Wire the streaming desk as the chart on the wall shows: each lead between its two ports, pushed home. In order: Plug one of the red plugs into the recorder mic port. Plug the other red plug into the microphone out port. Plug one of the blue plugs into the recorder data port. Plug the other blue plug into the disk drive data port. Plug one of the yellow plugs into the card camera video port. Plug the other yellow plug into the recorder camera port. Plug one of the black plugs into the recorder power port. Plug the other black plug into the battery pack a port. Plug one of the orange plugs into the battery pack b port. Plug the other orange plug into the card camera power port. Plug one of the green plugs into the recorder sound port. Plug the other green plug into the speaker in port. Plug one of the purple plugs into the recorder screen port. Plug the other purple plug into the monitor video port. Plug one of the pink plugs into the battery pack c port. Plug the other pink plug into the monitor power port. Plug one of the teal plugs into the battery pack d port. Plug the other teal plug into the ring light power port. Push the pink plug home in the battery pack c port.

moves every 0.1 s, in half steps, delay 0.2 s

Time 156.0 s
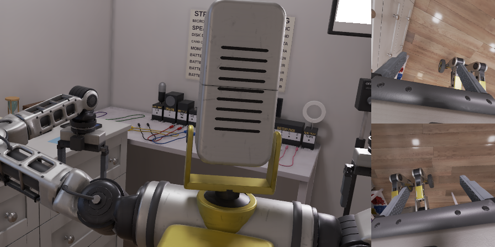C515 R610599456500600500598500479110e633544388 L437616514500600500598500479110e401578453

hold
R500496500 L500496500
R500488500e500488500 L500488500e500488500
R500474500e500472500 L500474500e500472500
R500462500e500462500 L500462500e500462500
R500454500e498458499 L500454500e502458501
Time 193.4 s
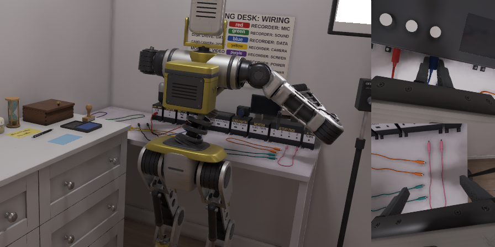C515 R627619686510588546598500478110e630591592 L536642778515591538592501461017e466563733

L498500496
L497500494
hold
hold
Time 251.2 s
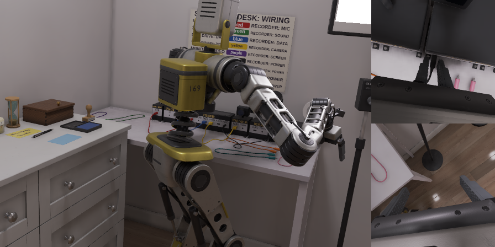C515 R641620609535588531566500425110e588590531 L621641741517590539592500460018e547563734

L494470487500534500503e478472522
L495474488500536500500
L496480484500536500500
L496486479499536502500
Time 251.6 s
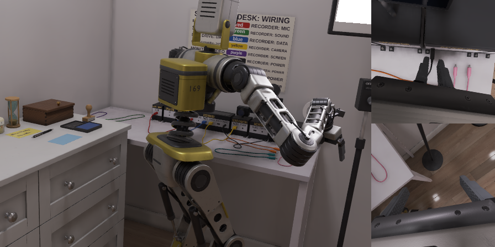C515 R641620609535588531566500425110e588590531 L619632737523590536584500445020e542557739

L497490477499536502500
L495494476498536499500
L495498476498536499500
L498500476500536500500
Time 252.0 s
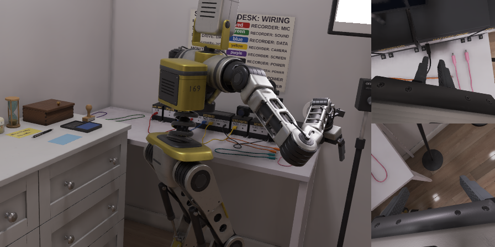C515 R641620609535588531566500425110e588590531 L618629733531591528566501425021e538554742

L498500476500536500500e489490507
L497502477500536500500
L497502477500536500500
L496502475499536502500
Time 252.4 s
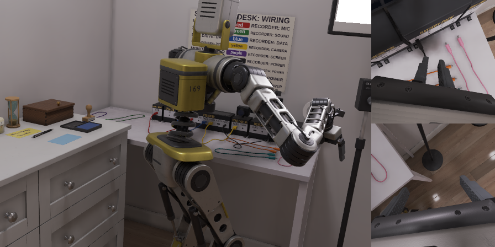C515 R641620609535588531566500425110e588591531 L617629727538591518542500409021e534553745

L498502476500536500500
L497504477500536500500
L497504477500536500500
L498504476498536499500
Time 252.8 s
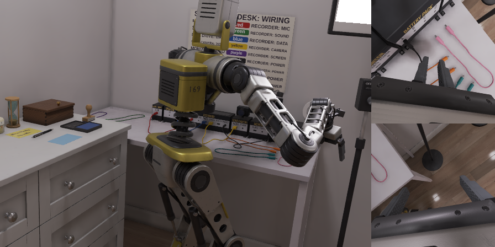C515 R641619609535588531566500425110e588591531 L617629722542591507516500401021e532553746

L496504475498538499500
L496504475500538500500e500496500
L498506476500536500500
L499506474500536500500
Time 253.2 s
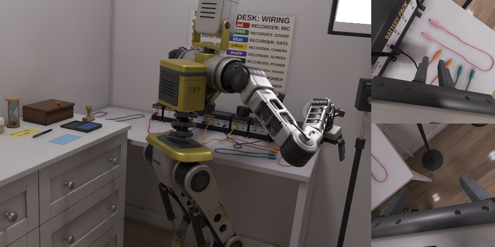C515 R641620609535588531566500425110e588591531 L616630717542591494488500401021e531554746

L497508473499536502500
L497508470500536500500
L496512467500532500500
L495518462500522500500
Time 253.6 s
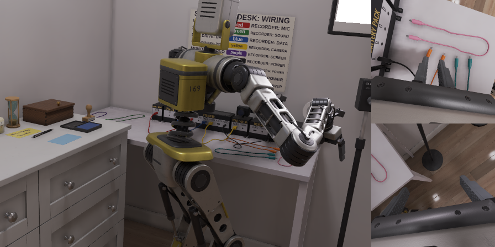C515 R641620609535588531566500425110e588590531 L616631711539591483461499408021e532555746

L495524465500512500500
L496526475
L498518487
L500508496
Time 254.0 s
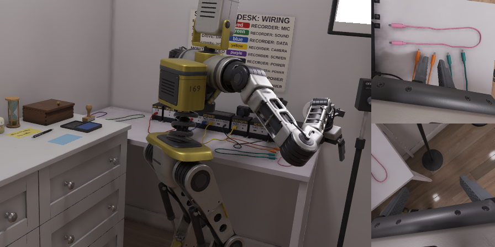C515 R641620609535588531566500425110e588590531 L614635704535591476445499416021e534558744

L501502498
hold
hold
L501524503
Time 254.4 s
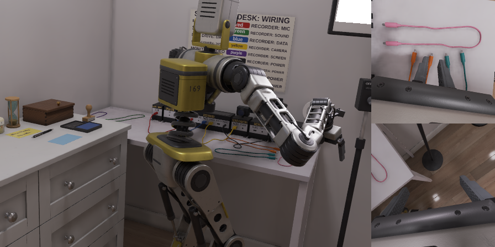C515 R641620609535588531566500425110e588590531 L614637702535591476445499416021e535560744

L501546503502502501500e507520492
L501550503e511520490
L501542503e508522491
L500532500e504518493
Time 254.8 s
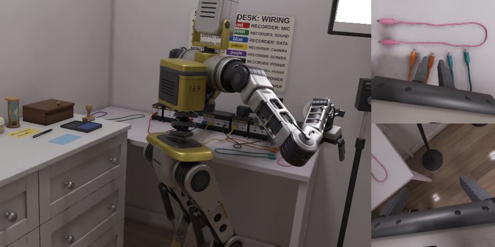C515 R641620609535588531566500425110e588590531 L615644702534591477444500417021e536562743

L500524500e503512495
L500516500
L499510502
L500504500
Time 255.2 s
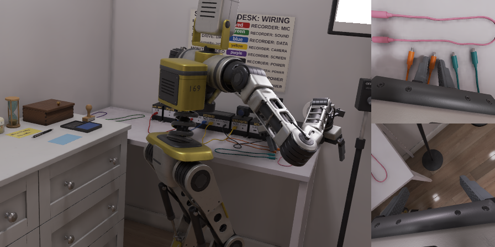C515 R641619609535588531566500425110e588590531 L615650702534591477444500417021e537566741

L500502500
hold
L500500500500500500478
hold
hold
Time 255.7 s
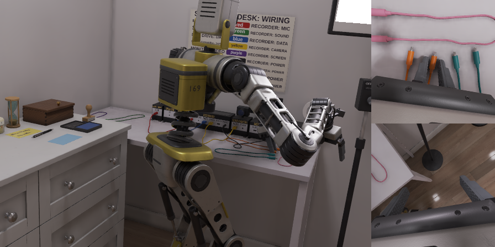C515 R641620609535588531566500425110e588590531 L615651702535591477445500417021e538567741

hold
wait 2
L479494516500498500500
L460486528501494498500
L466478522499482497500
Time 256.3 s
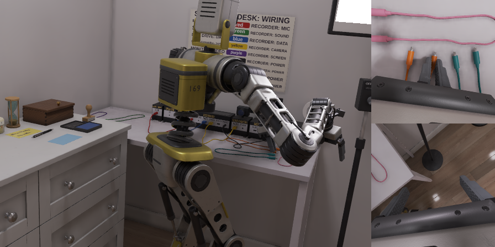C515 R641620609535588531566500425110e588590531 L615651702534591477445500417010e538567741

L483472509500470500500
L495468504499464502500
L499468502499462502500
L500470500500462500500e504484500
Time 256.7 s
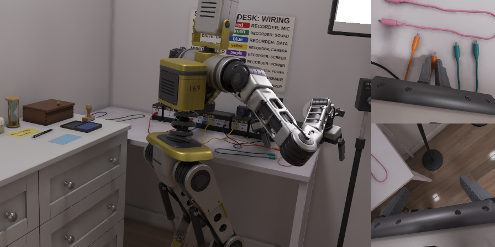C515 R640619609535588531566500425110e588590531 L608647707538591482456500410010e530563746

L502470501500462500500
L502472504499464502500
L507474509500464500500
L512478512500464500500
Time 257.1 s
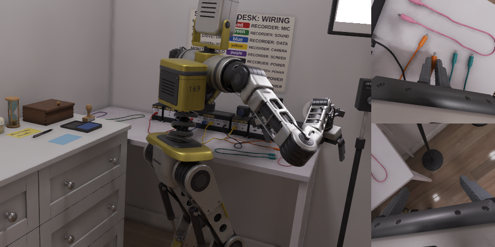C515 R641620609535588531566500425110e588590531 L608640707541591493483500401010e530560746

L515482514500462500500
L516488516500462500500
L518490517500464500500
L519492518500464500500
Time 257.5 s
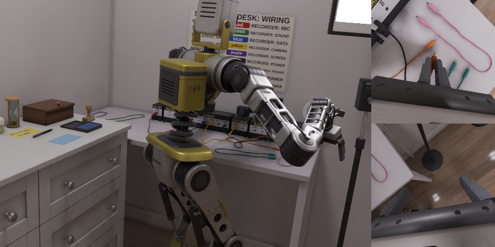C515 R641619609535588531566500425110e588590531 L610635709542591504511500401010e532559745

L519494518500464500500e525500485
L518496520500464500500e525496485
L518496520500464500500
L518498520500464500500
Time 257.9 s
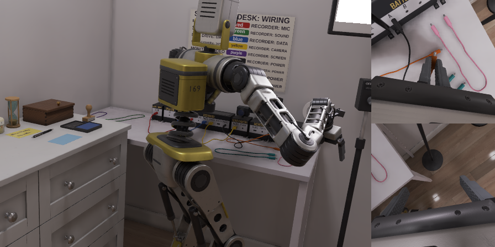C515 R641619609535588531566500425110e588590531 L614633713539591516538500408010e536560743

L518500520500462500500
L520502521500462500500
L520504521500464500500
L519506523500464500500
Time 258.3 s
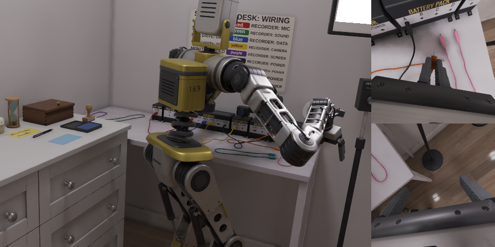C515 R641620609535588531566500425110e588590531 L619633718533591526563500422010e542561739

L518508525500464500500
L518512525500464500500
L517516526500466500500e525506473
L519522530500474500500
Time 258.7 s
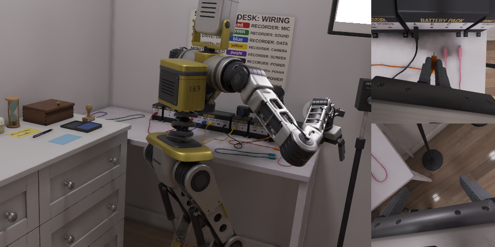C515 R641619609535588531566500425110e588590531 L623634723524591534582500442010e547563734

L520526533501484498500
L514528527
L511522521500498500500
L506512510
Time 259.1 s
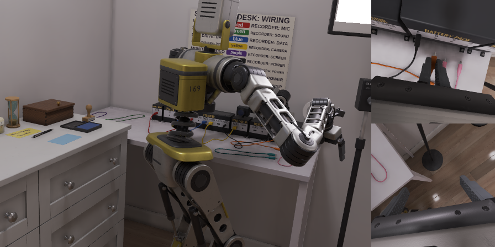C515 R641619609535588531566500425110e588590531 L627639729517591538592500460010e552566728

hold
hold
hold
hold
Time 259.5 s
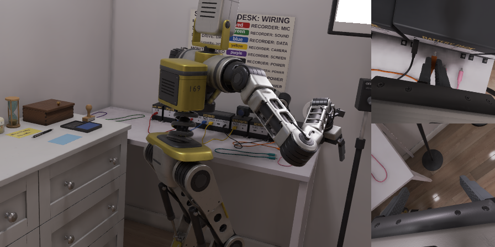C515 R641620609535588531566500425110e588590531 L628642732516591538592500461010e553568726

L500500507
L500498512
L499500513
L502500513
L503500511
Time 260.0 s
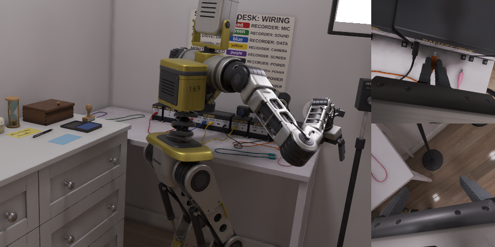C515 R641620609535588531566500425110e588590531 L628642733516591538592500461010e553568727

L503500506
L503500506
L503500506
L504500509
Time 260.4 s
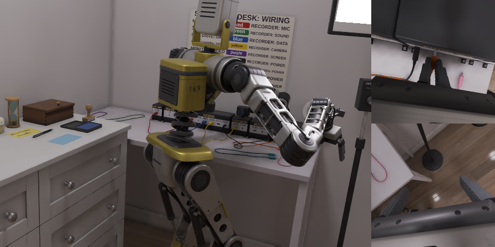C515 R641620609535588531566500425110e588590531 L629642736516591538592500461010e553568727

L506500513
L505498515
L507498516
L509498517
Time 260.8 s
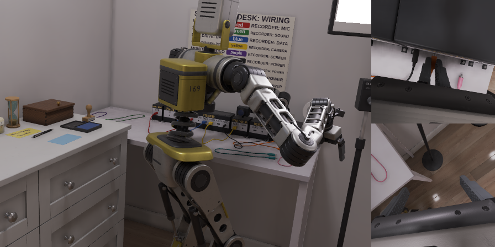C515 R640619609535588531566500425110e588590531 L629642737516591537592500461010e553569726

L508498518
L508500521
L509500524
L508498518
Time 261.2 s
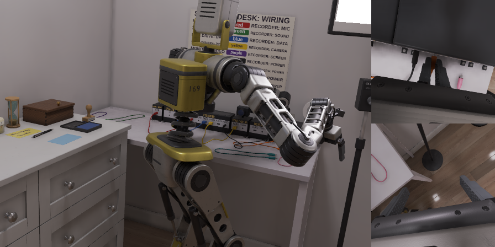C515 R640619609535588531566500425110e588590531 L629642737515592536592500461010e553569726

L507498516
L506500510
L501500505
L500500500
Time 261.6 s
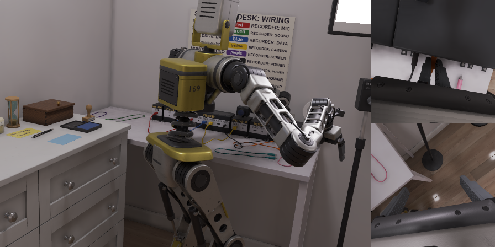C515 R640619609535588531566500425110e588590531 L630642738515592536592500461010e553569725

L499500497
hold
hold
L499500497500500500510
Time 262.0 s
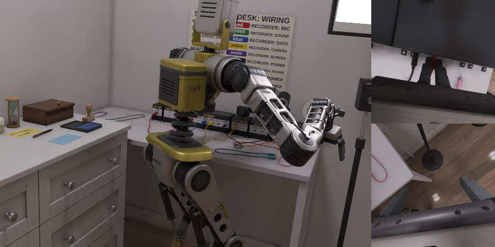C515 R641620609535588531566500425110e588590531 L630642738516591538592500461010e553569726

L499500497500500500509
hold
hold
L497486494
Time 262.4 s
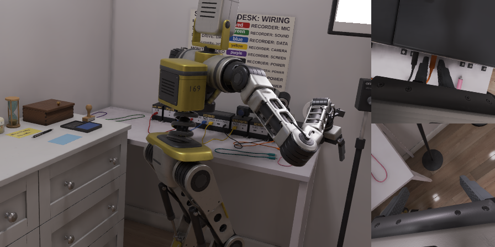C515 R641619609535588531566500425110e588590531 L630642738516591538592500461019e553569726

L493464484500502500500
L491458483500512500500
L494470487500526500503e485474526
L498482492499534502500
